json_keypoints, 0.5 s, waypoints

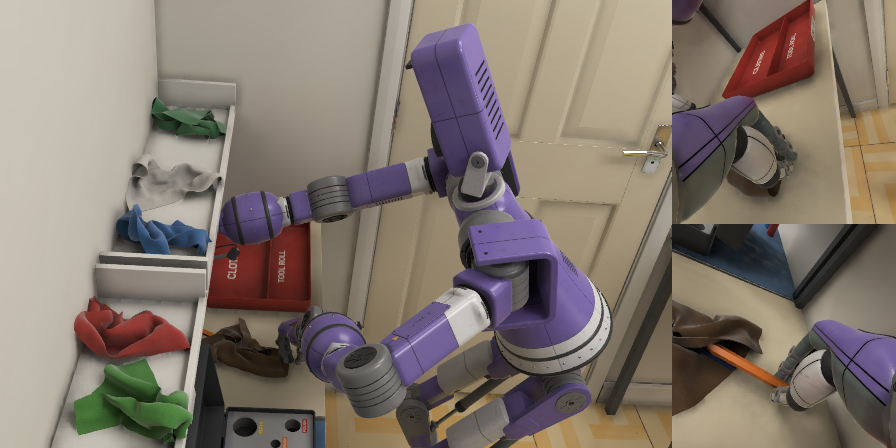R 681 -50 33, 1 -1 -100, 46 89 0, 7, tips 15 35 125, 20 57 126, 4 57 126, -13 50 121. L 417 38 29, 0 0 -100, -48 88 0, 0, tips 12 -41 122, 24 -52 126, 1 -54 127, -12 -53 121. Base. Camera 472 1266 1305, -7 -80 -59, -100 1 9
{"right": {"points": [679.9, -49.4, 153.1, 675.1, -62.1, 33.1, 687.3, -38.2, 33.1], "thumb": [15.1, 34.9, 124.8], "index": [20.5, 56.7, 126.1], "middle": [4.1, 56.7, 125.8], "ring": [-12.6, 49.9, 121.3]}, "left": {"points": [416.5, 37.8, 149.0, 411.8, 46.6, 29.0, 421.3, 29.0, 29.0], "thumb": [12.3, -41.0, 122.0], "index": [23.5, -51.7, 126.1], "middle": [1.2, -54.2, 126.8], "ring": [-12.5, -52.9, 121.4]}, "base": [0.0, 0.0, 0.000]}

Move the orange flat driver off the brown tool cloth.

{"right": {"points": [679.9, -49.4, 153.1, 676.6, -59.1, 33.1, 685.8, -41.3, 33.1], "thumb": [15.8, 51.9, 118.8], "index": [19.9, 45.0, 121.6], "middle": [4.4, 51.1, 123.8], "ring": [-12.6, 49.8, 121.4]}, "left": {"points": [449.9, 19.6, 157.8, 441.5, 35.0, 37.8, 458.2, 4.2, 37.8], "thumb": [13.6, -31.7, 123.5], "index": [22.3, -61.9, 125.8], "middle": [2.6, -62.0, 126.1], "ring": [-12.6, -61.6, 121.4]}, "base": [0.0, 0.1, 0.000]}
